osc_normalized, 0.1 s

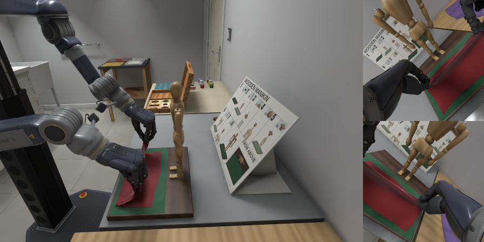R 591 -238 99, 8 2 -100, 94 33 8, 0, tips 15 40 125, 25 50 126, 5 50 125, -10 43 56, -22 42 51. L 545 -26 100, 8 2 -100, -100 1 -8, 0, tips 15 -37 126, 25 -48 125, 8 -49 126, -10 -43 56, -22 -42 51. Base. Camera 811 -606 491, -20 87 -46, 98 21 -3

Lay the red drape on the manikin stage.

[0.043, 0.004, -0.043, -0.011, 0.017, 0.001, 1.00, 0.000, 0.000, 0.000, 0.000, 0.000, 0.000, 0.000, 0.000, 0.000, 0.000, 0.000, 0.000, 0.000, 0.000, 0.000, 0.043, 0.004, -0.041, -0.008, 0.016, 0.001, 1.00, 0.000, 0.000, 0.000, 0.000, 0.000, 0.000, 0.000, 0.000, 0.000, 0.000, 0.000, 0.000, 0.000, 0.000, 0.000, 0.000, 0.000, 0.000]
